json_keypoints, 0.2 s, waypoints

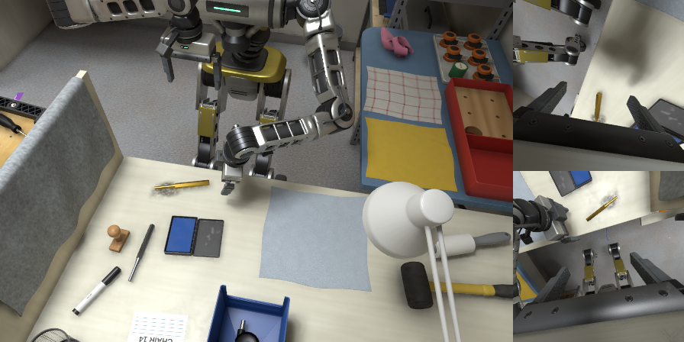R 341 -22 1068, 0 0 -100, 0 -100 0, 110. L 418 70 826, -24 -29 -93, 93 20 -31, 110. Base. Camera 1005 277 1632, -60 -12 -79, -23 97 2
{"right": {"points": [340.8, -22.1, 1187.9, 340.9, 42.9, 1067.8, 340.8, -87.1, 1067.9]}, "left": {"points": [446.5, 105.4, 937.4, 478.2, 83.4, 806.5, 357.3, 56.8, 846.3]}, "base": [0.0, 0.0, 0.000]}

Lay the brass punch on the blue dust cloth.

{"right": {"points": [340.8, -22.3, 1188.6, 340.9, 42.8, 1068.7, 340.8, -87.2, 1068.6]}, "left": {"points": [448.7, 53.2, 941.1, 486.1, 46.4, 810.0, 364.9, 11.8, 841.7]}}
